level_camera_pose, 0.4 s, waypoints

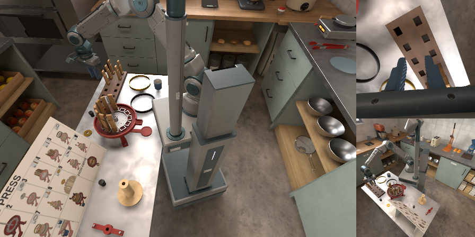R -442 638 775, 0 100 0, -90 0 44, 28. Base. Camera 840, 1 80 61, 100 -1 0
R389659444500600500410500544028 B500500500

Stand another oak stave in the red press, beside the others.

R386670473500600500401500512028
